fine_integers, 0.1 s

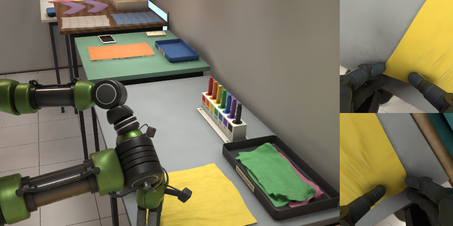R 414 -134 17, 1 0 -100, -50 -86 -1, 28, tips 0 -24 146, 12 20 147, -12 21 146. L 409 49 17, 0 0 -100, 50 -86 0, 31, tips 0 25 146, 12 -23 147, -12 -22 146. Base. Camera 271 -760 634, 25 85 -46, 96 -28 0
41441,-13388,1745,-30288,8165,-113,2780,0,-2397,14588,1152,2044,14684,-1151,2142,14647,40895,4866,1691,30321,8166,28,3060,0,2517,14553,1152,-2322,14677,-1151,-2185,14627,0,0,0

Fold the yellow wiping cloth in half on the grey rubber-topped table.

41236,-13528,1382,-30370,8176,-13,2316,0,-2410,14477,1152,1496,14683,-1151,1642,14647,40823,4922,1431,30378,8167,-11,1153,0,2020,14551,1152,-1753,14675,-1151,-1785,14627,-21,-2,-2
